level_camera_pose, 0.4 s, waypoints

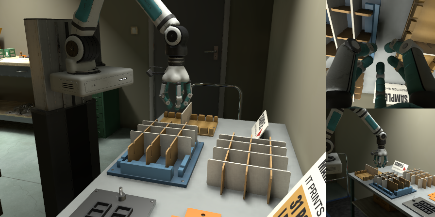R 46 280 997, 0 100 -1, 89 1 46, 30, tips 0 -24 146, 23 -7 146, 13 19 147, -14 18 146, -23 -7 146. Base. Camera 416, 0 28 96, 100 0 0
R511570499500600499589501546030t500500500i500500500m500500500r500500500l500500500 B500500500

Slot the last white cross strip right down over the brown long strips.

R520570524500600499600500502030i499500500m501500500
